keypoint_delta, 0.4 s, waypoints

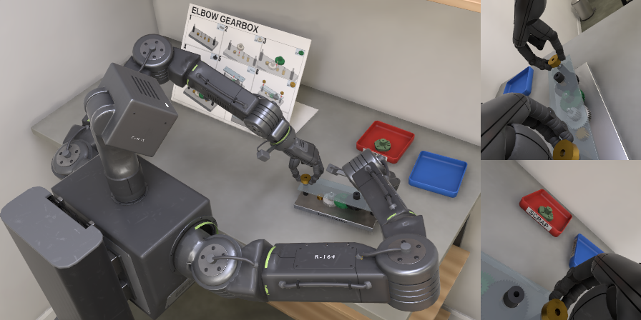R 230 987 888, -1 100 0, 63 1 78, 18, tips 12 24 104, 20 55 105, 6 55 105, -9 36 47, -18 35 43. L 75 986 965, -1 100 1, -99 -1 16, 18, tips 12 -25 104, 20 -54 105, 6 -56 106, -8 -35 47, -18 -35 43. Base. Camera 1909, -6 69 73, 100 8 0

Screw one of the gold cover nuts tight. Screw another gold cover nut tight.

R499500500503499529502499473t502516495i499493498m500492497r500499500l500500500 L499500501527499512478499486t501485495i498509498m499511496r500500500l500501501 B500500500
